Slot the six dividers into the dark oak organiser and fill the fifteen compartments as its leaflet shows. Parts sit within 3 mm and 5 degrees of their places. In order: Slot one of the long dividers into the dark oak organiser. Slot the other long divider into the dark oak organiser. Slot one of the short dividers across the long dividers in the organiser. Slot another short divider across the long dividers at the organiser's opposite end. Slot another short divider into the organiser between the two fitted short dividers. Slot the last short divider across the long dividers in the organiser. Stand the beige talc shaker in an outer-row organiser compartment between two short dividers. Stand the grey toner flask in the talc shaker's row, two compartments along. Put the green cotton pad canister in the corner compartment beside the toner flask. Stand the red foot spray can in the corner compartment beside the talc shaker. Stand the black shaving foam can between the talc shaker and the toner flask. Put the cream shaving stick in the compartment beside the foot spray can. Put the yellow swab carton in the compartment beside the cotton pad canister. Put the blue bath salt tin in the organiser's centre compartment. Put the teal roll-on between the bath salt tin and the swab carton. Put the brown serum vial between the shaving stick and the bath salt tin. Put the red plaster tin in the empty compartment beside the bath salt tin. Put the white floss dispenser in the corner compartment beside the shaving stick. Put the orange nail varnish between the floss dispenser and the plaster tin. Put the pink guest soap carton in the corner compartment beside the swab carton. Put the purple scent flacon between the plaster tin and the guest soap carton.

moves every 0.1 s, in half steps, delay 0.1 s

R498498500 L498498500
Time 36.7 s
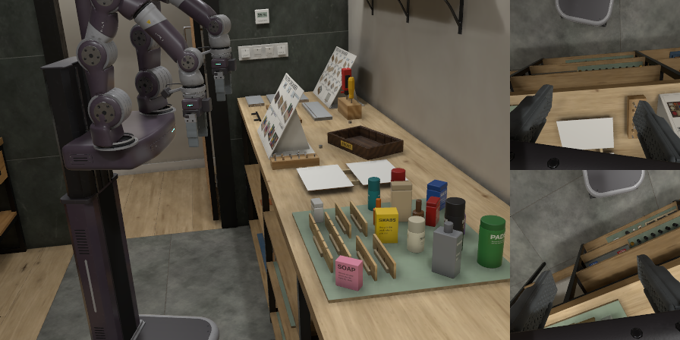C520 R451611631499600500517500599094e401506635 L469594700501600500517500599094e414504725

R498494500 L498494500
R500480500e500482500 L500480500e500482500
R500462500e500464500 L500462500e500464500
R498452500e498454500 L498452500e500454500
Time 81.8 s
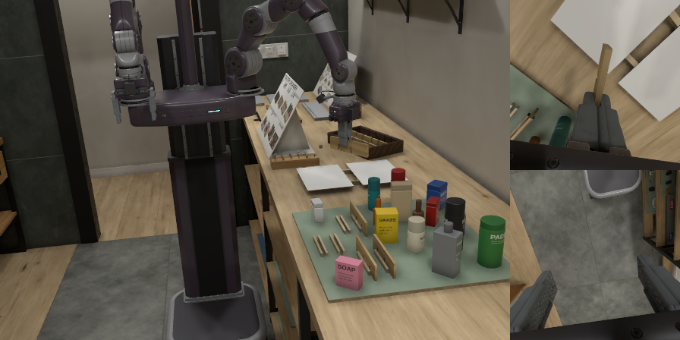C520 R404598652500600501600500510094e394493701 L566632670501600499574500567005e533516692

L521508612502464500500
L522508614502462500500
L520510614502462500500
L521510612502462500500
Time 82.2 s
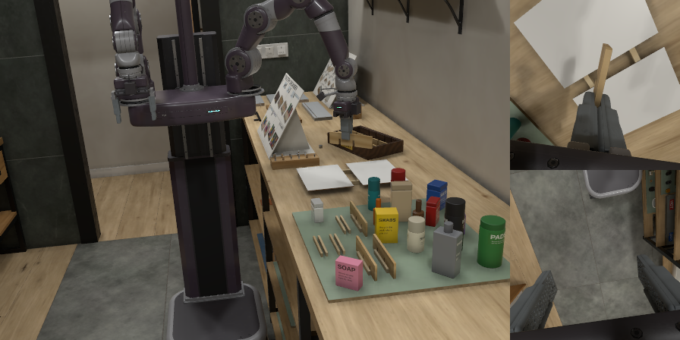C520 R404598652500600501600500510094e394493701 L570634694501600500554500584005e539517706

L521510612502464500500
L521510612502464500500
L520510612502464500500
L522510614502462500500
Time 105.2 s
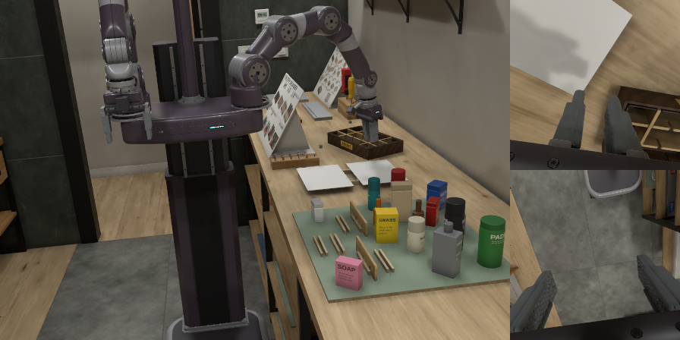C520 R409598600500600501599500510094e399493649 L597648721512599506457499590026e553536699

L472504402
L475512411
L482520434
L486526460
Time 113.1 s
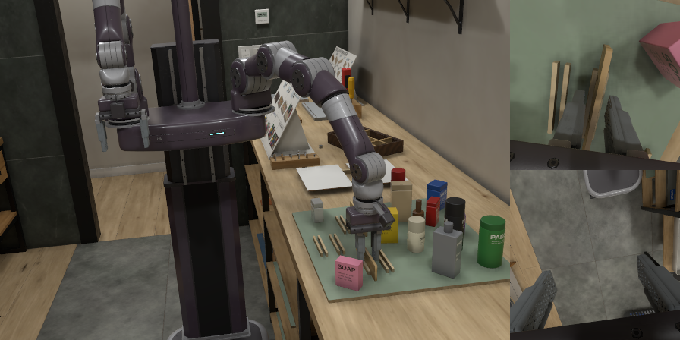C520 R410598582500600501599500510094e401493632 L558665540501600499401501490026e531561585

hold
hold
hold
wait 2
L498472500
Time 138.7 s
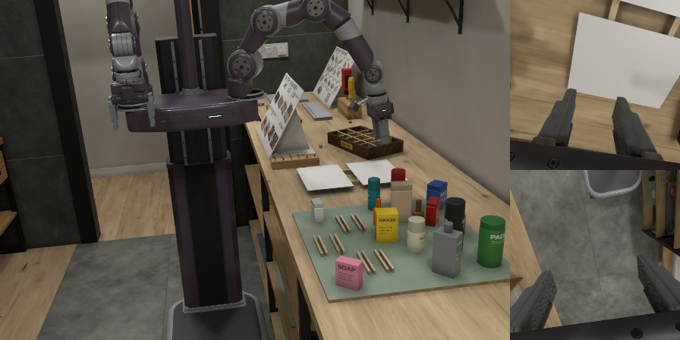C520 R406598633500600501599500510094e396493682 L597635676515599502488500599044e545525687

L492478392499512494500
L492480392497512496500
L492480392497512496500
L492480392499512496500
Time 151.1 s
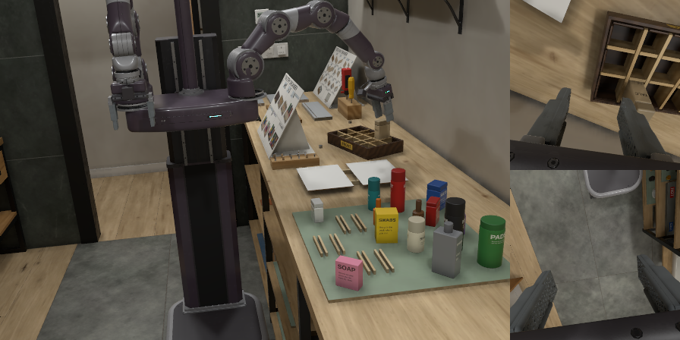C520 R406598633500600501599500510094e396493682 L614636742522597512457499590056e552534721

L483536408
L485542417
L489542441
L494534467
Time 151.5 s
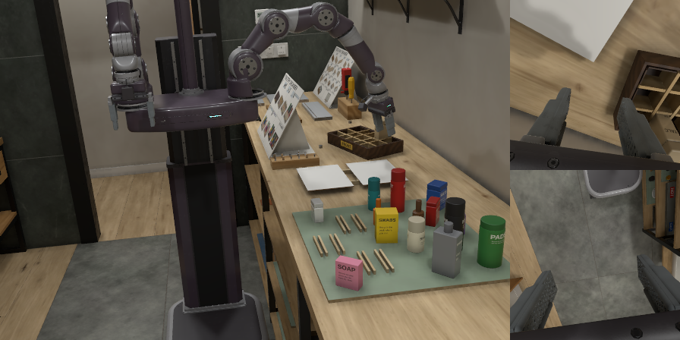C520 R406598633500600501599500510094e396493682 L611645725522597512457499590056e554537712

L495520487
hold
hold
hold
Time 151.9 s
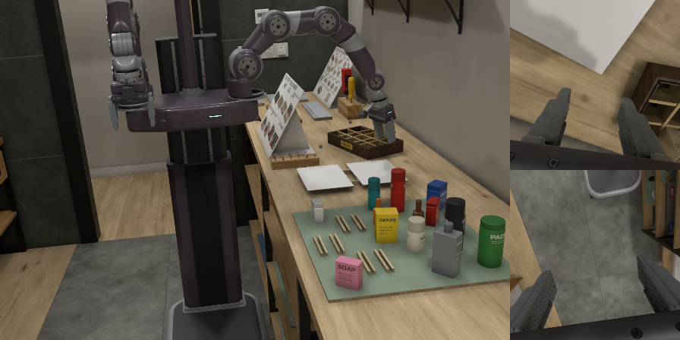C520 R406598633500600501599500510094e396493682 L611648724522597511457499590056e554539711

L498498498
hold
B503500500
B510500500
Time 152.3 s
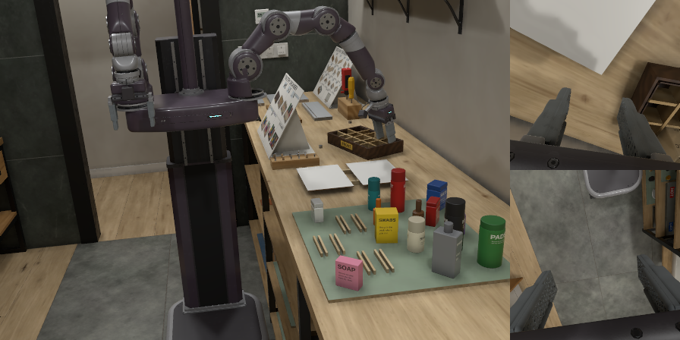C520 R406598633500600501599500510094e396493681 L611648723522597511457499590056e554539711

B521500500
B533500500
B544500499
B553500499
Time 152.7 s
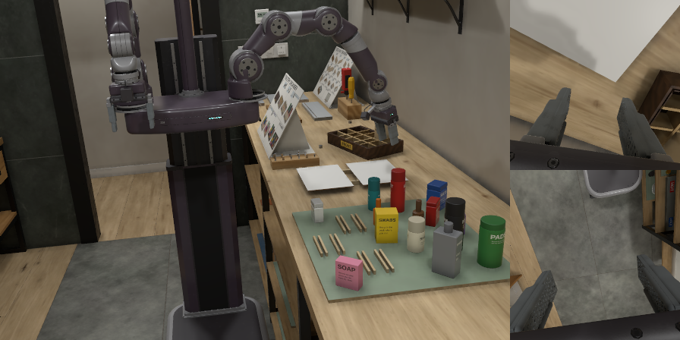C520 R407598620500600501599500510094e397493668 L612648711522597511457500590056e556539698

B560499499
B564499499
B567500499
B567500499
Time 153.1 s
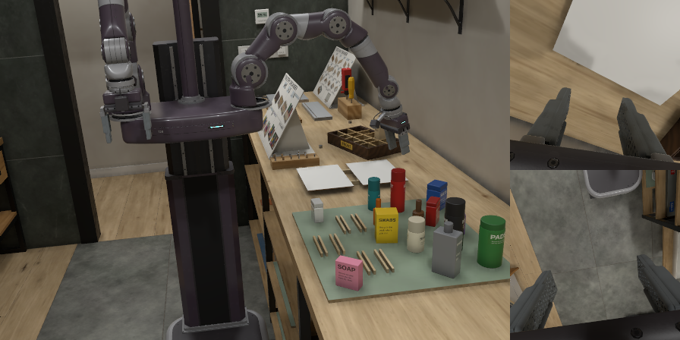C520 R409598593500600501600500510094e399493642 L615648683522597511457499590056e558539671

B566500499
B562500499
B556500499
B548499499
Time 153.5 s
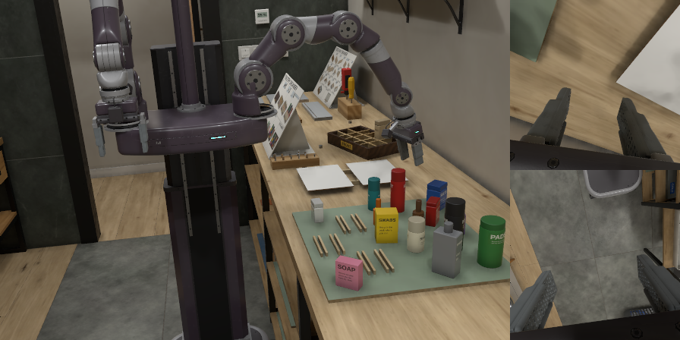C520 R412598566500600501600500510094e402493616 L618648656522597511458499591056e561539644

B539499499
B528500500
B516500500
hold
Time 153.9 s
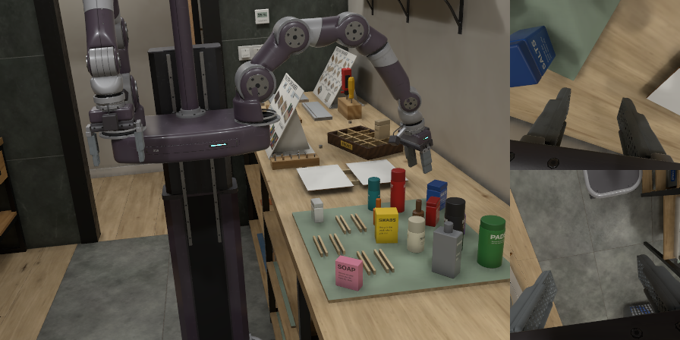C520 R413598554500600501600500510094e403493604 L619648643522597511458499591056e562539632

hold
hold
hold
hold
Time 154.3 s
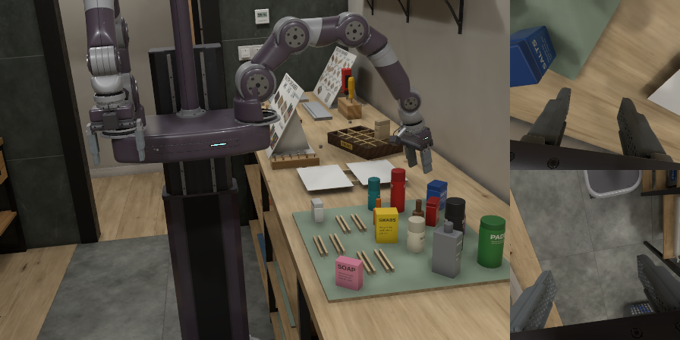C520 R413598555500600501600500510094e403493603 L619648644522597511458499591056e562539631

L496476480500504500500
L493456463500508500500
L490450437500514500500
L486458415498522502500
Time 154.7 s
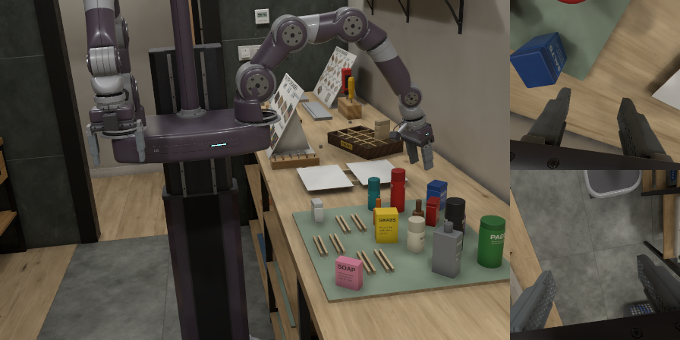C520 R413598554500600501600500510094e403493603 L618641636523597510463499593056e559533627

L485468401499526504500
L486476395499528504500
L485478393499530504500
L484476395499534504500
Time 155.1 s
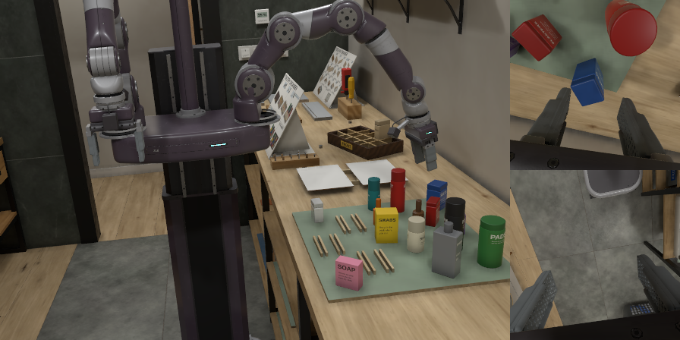C520 R413598554500600501600500510094e403493603 L615636614522597505483499598056e556528616

L482476396497534505500
L484476395496534503500
L484478395499536504500
L483476393499536504500
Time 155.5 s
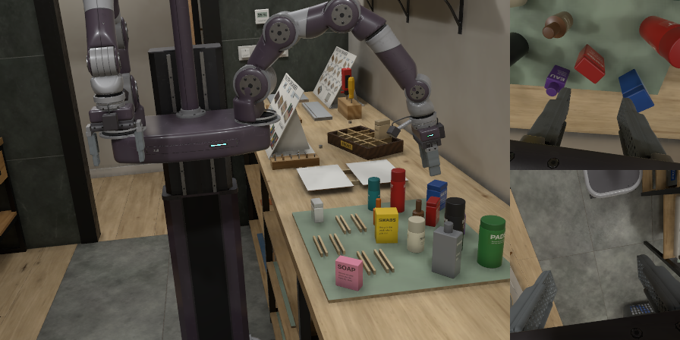C520 R413598554500600501600500510094e403493603 L612631592520598500508499600056e553526606

L482478396499536504500
L484478395499536504500
L484484395499536504500
L483488393499536504500
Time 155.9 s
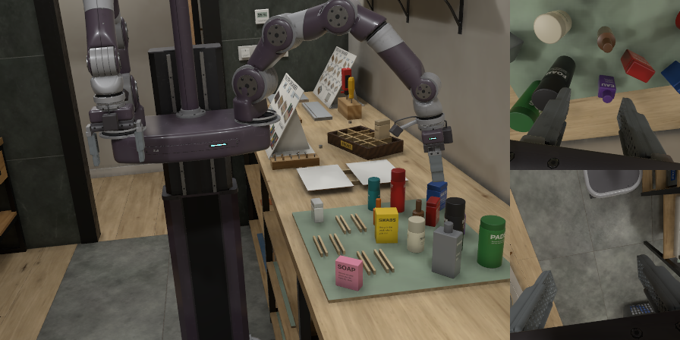C520 R413598554500600501600500510094e403493603 L609627570516599496533499594056e551526596

L481492394499536504500
L481494394498534502500
L481498394498532502500
L482504398500530502500
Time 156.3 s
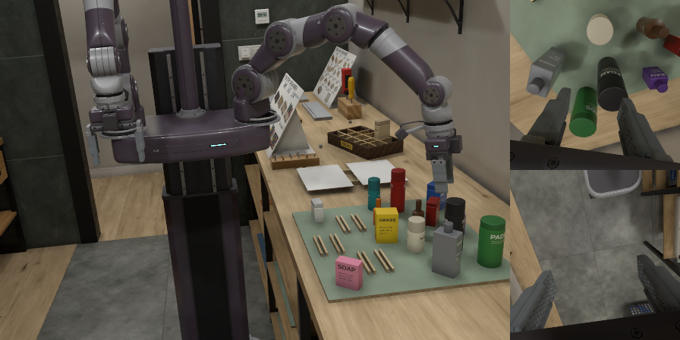C520 R413598554500600501600500510094e403493603 L605626548512599493555500583056e550532585

L484520407500524502500
L486534419500520502500
L489538445498514500500
L494532469498508498500
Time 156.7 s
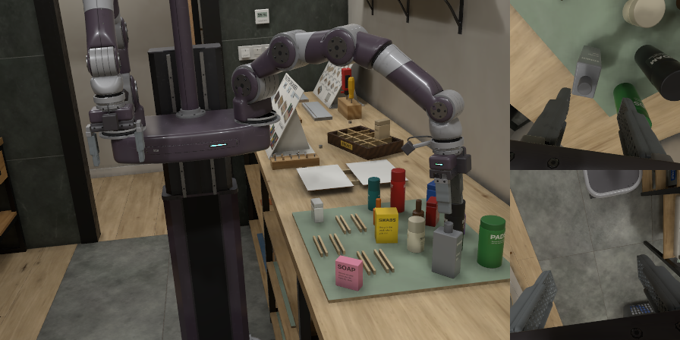C520 R413598554500600501600500510094e403493603 L603633531509599493567499574056e551544575

L495518487
hold
hold
hold
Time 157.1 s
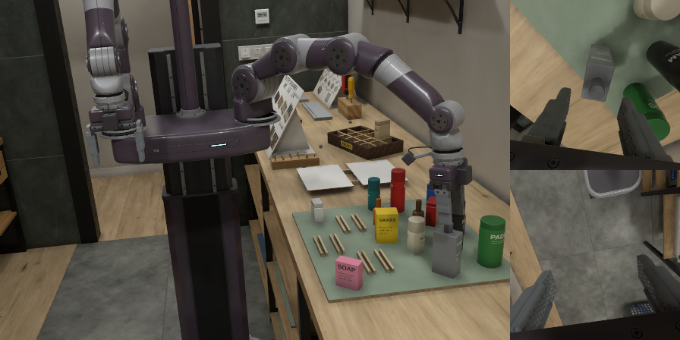C520 R413598554500600501600500510094e403493604 L602635529509599492568500573056e551546574

hold
hold
L499498504
hold
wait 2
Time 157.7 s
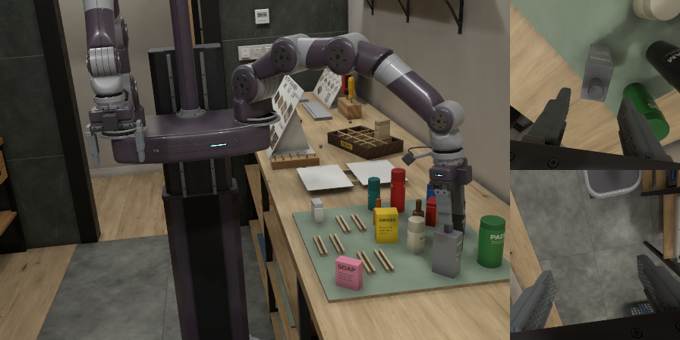C520 R413598554500600501600500510094e403493604 L603635529509599492568500573056e551546574

L495510505500502500500
L491524508
L493536507
L495540505
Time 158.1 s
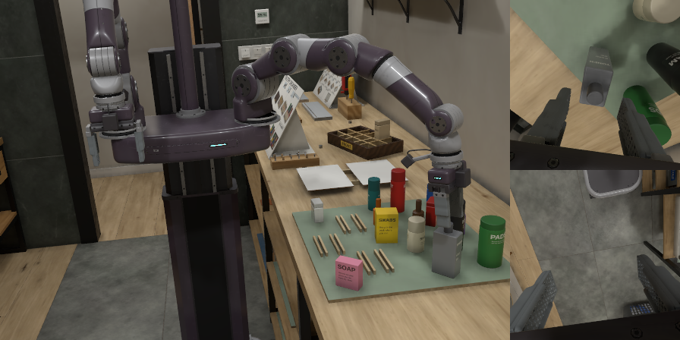C520 R413598554500600501600500510094e403493603 L602639530509599492569500573056e551548574

L496538503
L496532501
L496524503
L496516503
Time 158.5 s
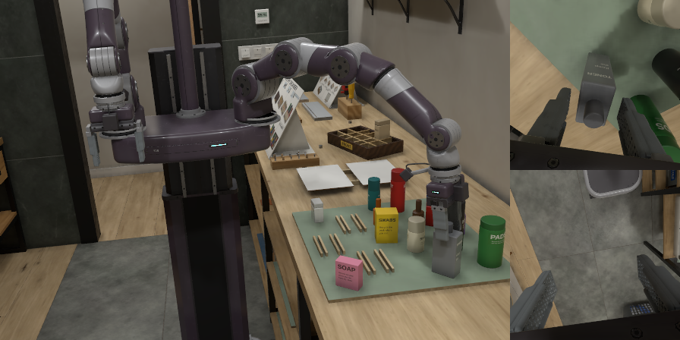C520 R413598554500600501600500510094e403493603 L601647530509599492569500573056e552554573

L498506502
hold
hold
hold
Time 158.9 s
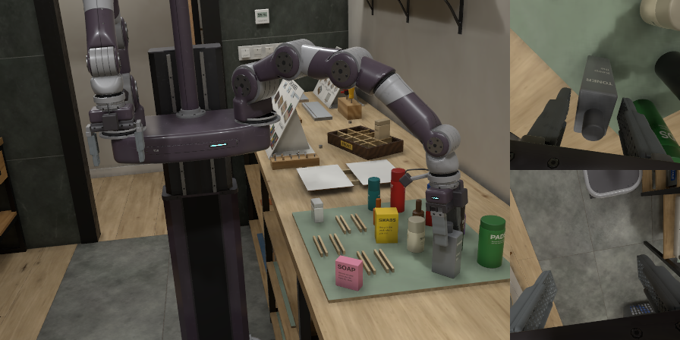C520 R413598554500600501600500510094e403493604 L602649530509599492569500573056e552554573

L498498500500500500476
hold
hold
hold
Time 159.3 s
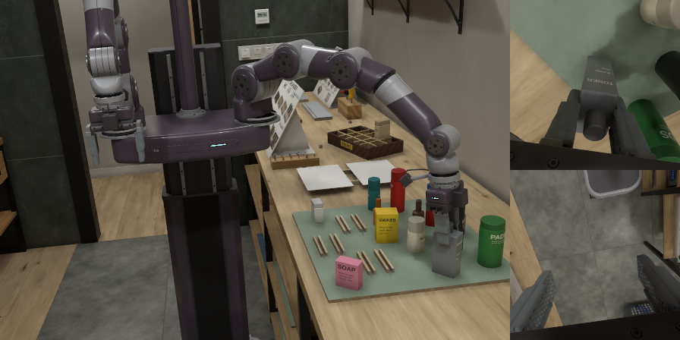C520 R413598554500600501600500510094e403493603 L602649530509599492569500573036e552555573

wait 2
L495470507498500500504
L492440514
L489414527500500500500
L481404540
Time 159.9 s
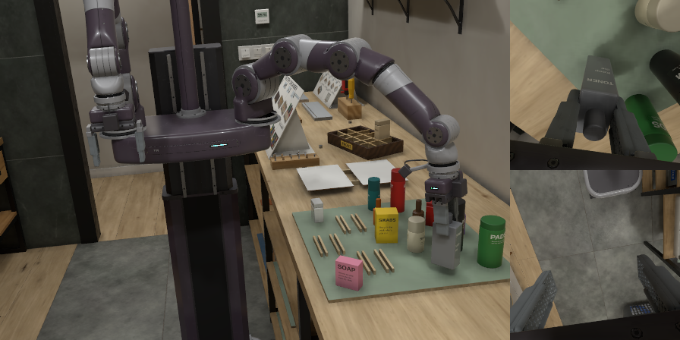C520 R413598554500600501600500510094e403493604 L601639533509599491569500573036e551545576

L481400549
L482404552
L484420554
L485438560
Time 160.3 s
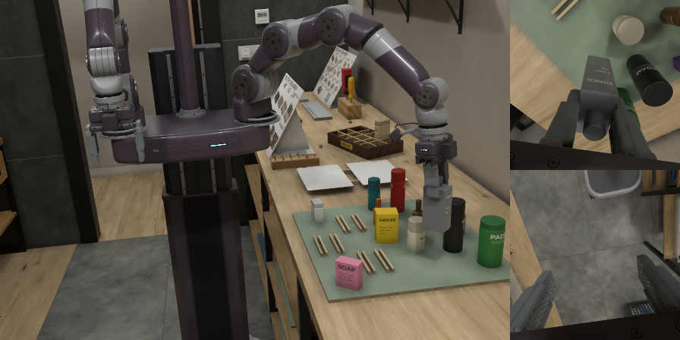C520 R413598554500600501600500510094e403493603 L597621543509599491569500573036e545527584

L487456578
L488468596
L492476605
L497478609
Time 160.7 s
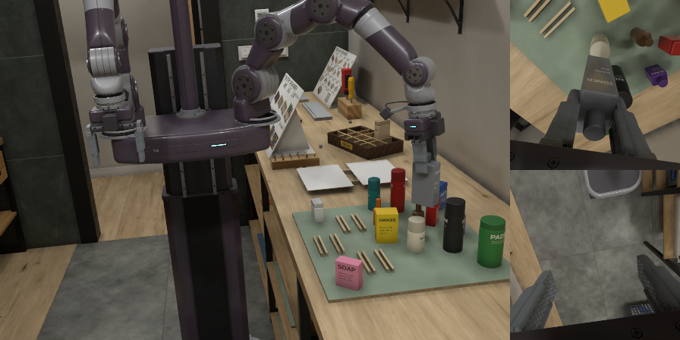C520 R413598554500600501600500510094e403493603 L595614561509599491569500573036e542516595

L504478607
L511478608
L517478607
L521478606
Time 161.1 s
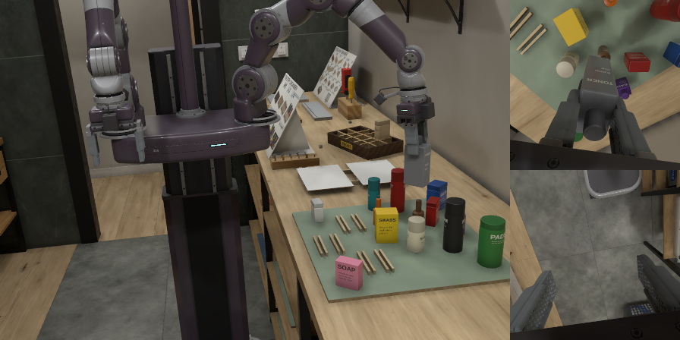C520 R413598554500600501600500510094e403493603 L597611584509599491569500573036e541511607

L524478603
L526478605
L528482605
L528488603
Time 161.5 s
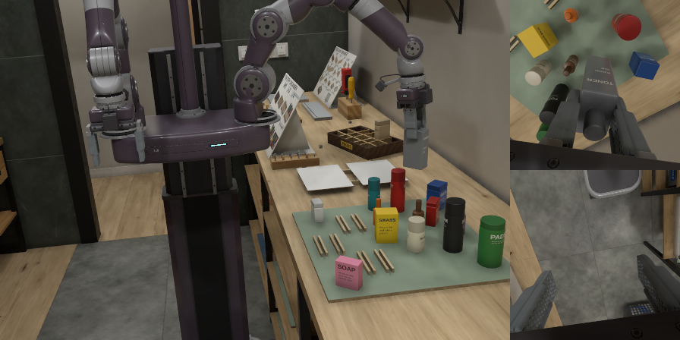C520 R413598554500600501600500510094e403493603 L603607606509599491569500573036e542510618

L528494601
L525500597
L521512586
L516530574
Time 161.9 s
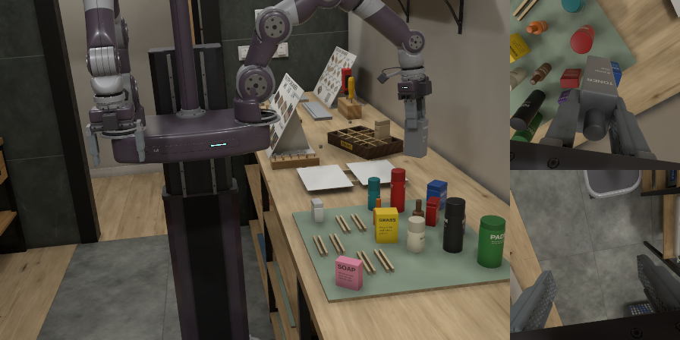C520 R413598555500600501600500510094e403493603 L609608625509599491569500573036e546513627

L513552569
L511568567
L508574564
L505572556
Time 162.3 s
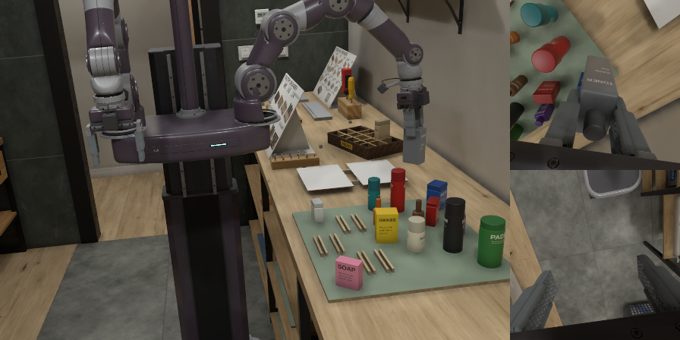C520 R413598554500600501600500510094e403493603 L611622639509599492569500573036e553522634

L501558538
L500542522
L498520509
L498504502
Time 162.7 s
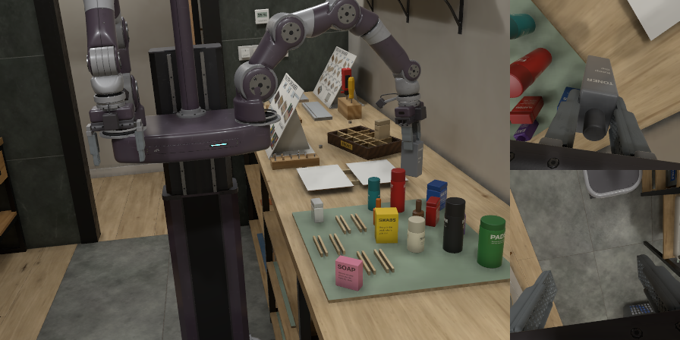C520 R413598555500600501600500510094e403493603 L612632645509599492569500573036e557528638

hold
hold
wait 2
L497496496
hold
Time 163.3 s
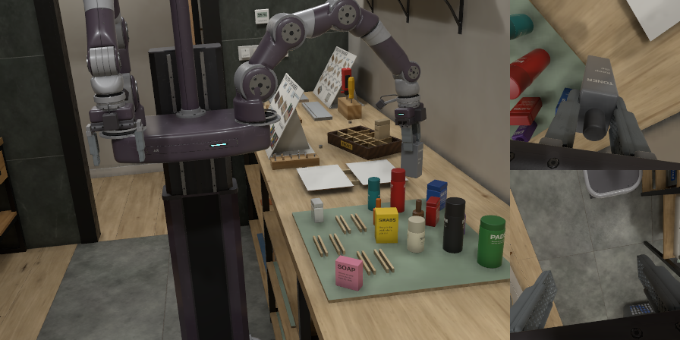C520 R413598555500600501600500510094e403493603 L612632645509599492569499573036e557528638

hold
hold
B498500500
B491500500
B482500500
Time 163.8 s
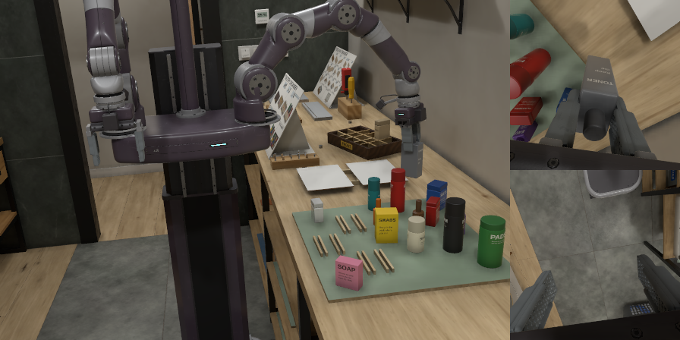C520 R413598555500600501600500510094e403493605 L612632645509599492569499573036e556528639

B472500500
B463501501
B455501501
B448500501
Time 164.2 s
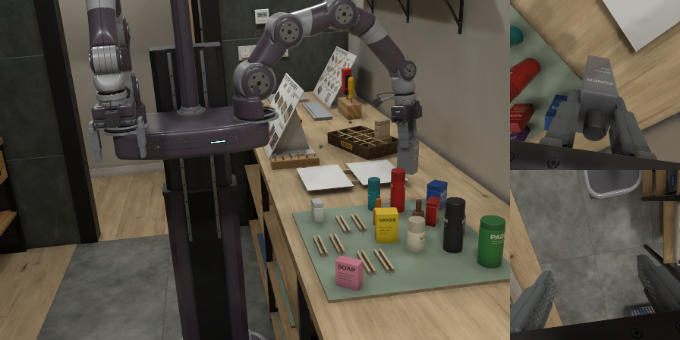C520 R412598568500600501600500510094e402493620 L611632659509599492569499573036e555528654

L498498500 B442500500
B437501501
B434501501
B433501501
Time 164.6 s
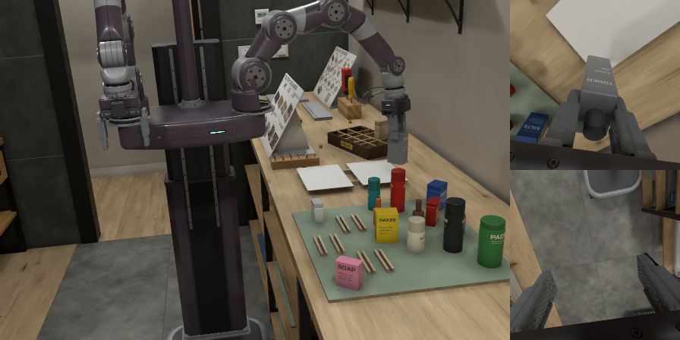C520 R410598593500600501600500510094e399493645 L608632684509599492568499573036e553528680

B433501501
B434501501
B437500501
B441500500
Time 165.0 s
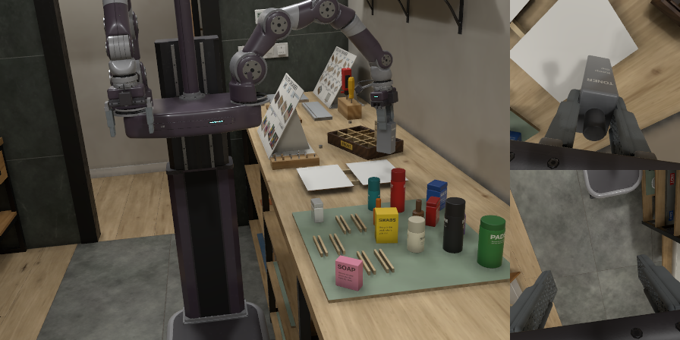C520 R407598622500600501599500510094e397493673 L606632713509599492568500573036e550528709

B446501500
B453501501
B461500501
L499498494500500500500 B469500500
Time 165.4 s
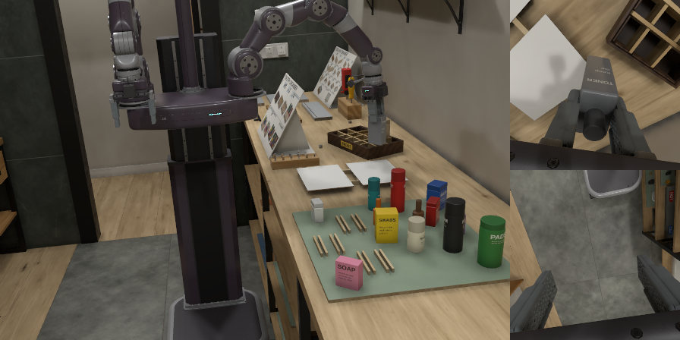C520 R405598644500600501599500510094e395493693 L604632736509599492568500573036e548528729

L497496494 B479500500
B489500500
hold
hold
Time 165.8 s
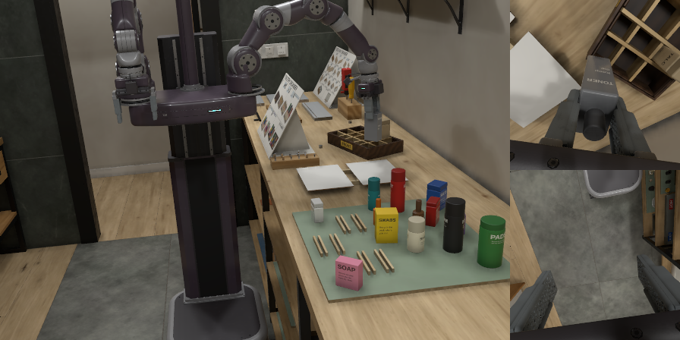C520 R404598651500600501599500510094e395493699 L603632743509599492568500573036e548528735

hold
hold
hold
hold
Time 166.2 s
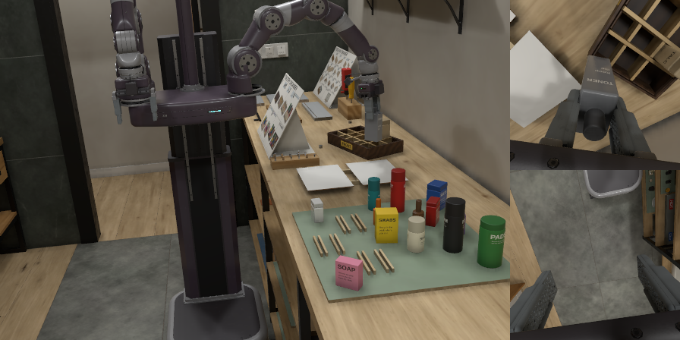C520 R405598650500600501599500510094e394493699 L603632743509599492568500573036e548528735

hold
hold
L489480518500490500500
L481466542500478500500
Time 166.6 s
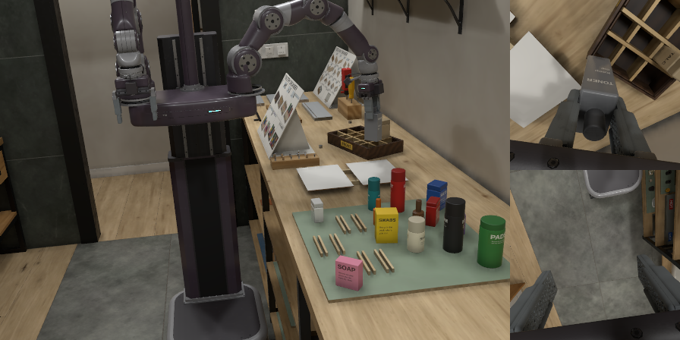C520 R405598651500600501599500510094e394493699 L603632743509599492568500574036e547527736

L475472576500456500500
L473486605500436500500
L483496615500424500500
L499502614502418500500
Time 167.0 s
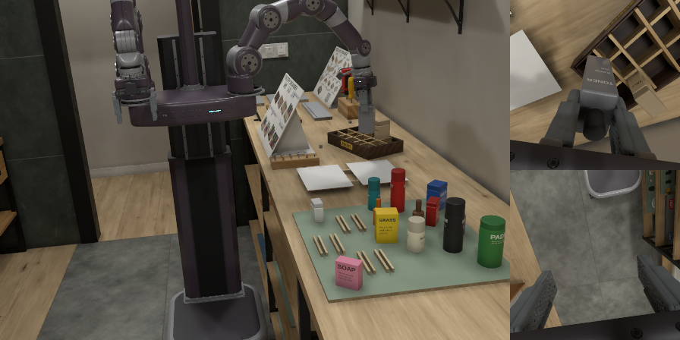C520 R404598651500600501599500510094e394493699 L598627761512599495536500593036e543526745

L517504613502416502500
L528506609502420500500
L537516599502432500500
L538526583502446498500
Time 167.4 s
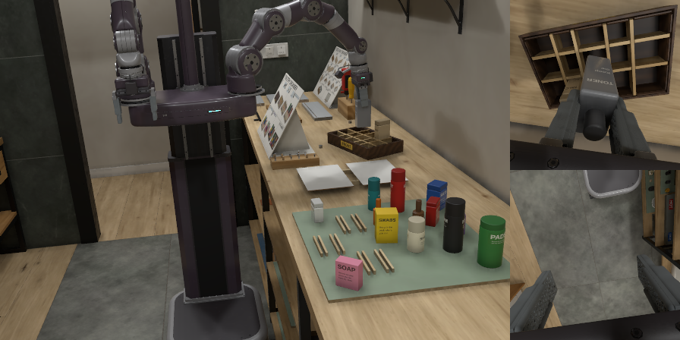C520 R405598651500600501599500510094e394493699 L602629784511599502478500598036e546536755

L528530554502466498500
L518528529502482498500
L508516511502492500500
L502504502
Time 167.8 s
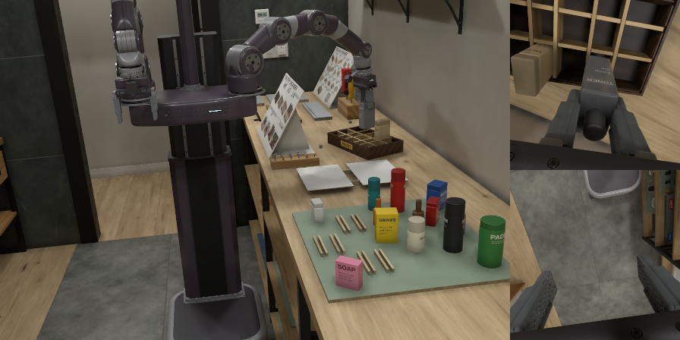C520 R405598651500600501599500510094e394493699 L608636795511599505457500590036e550546760

hold
hold
hold
hold
L497496496
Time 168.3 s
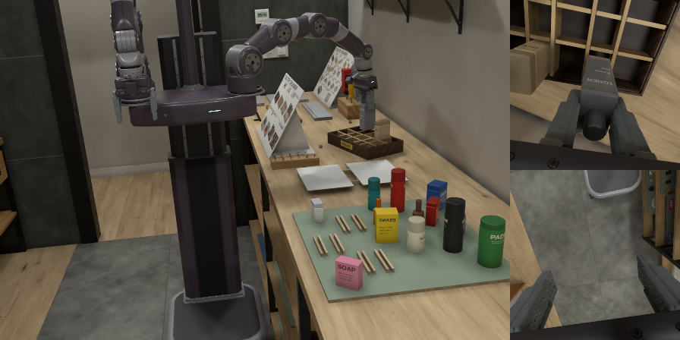C520 R405598651500600501599500510094e394493699 L608636795511599505457500590036e550547760

hold
L499496496
hold
hold
hold
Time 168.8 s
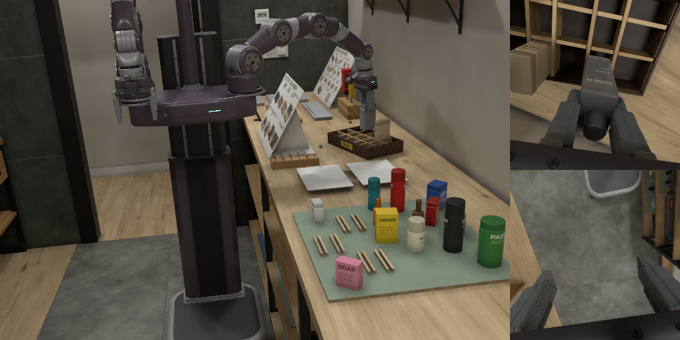C520 R405598651500600501599500510094e394493699 L608636795511599505457500590036e550547759

L494506501502500500500
L492516501
L492524501
L496526501
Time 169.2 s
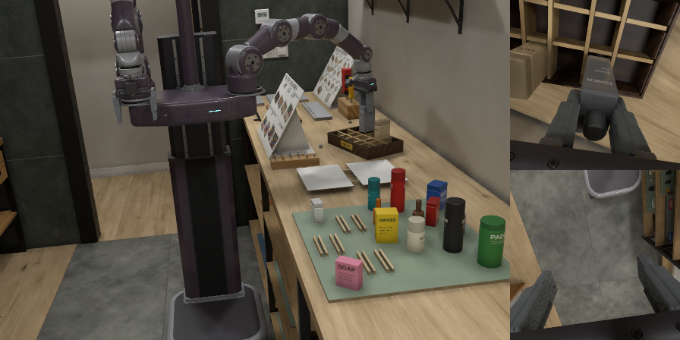C520 R405598651500600501599500510094e394493699 L607639796511599506457499590036e550549760

L498530498
L498530498
L498528498
L498522498
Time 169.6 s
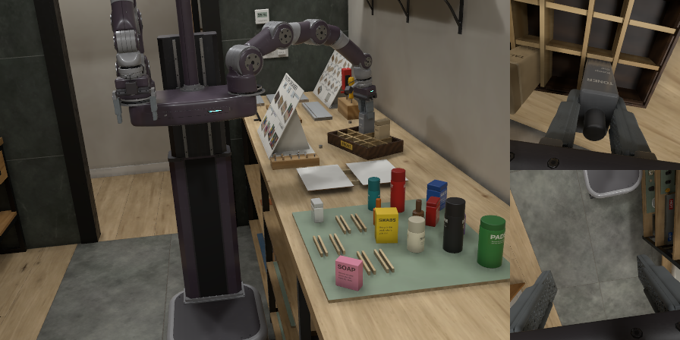C520 R405598651500600501599500510094e394493699 L608647796511599506457499590036e551554761

L497518496
L498510498
L498504498
hold
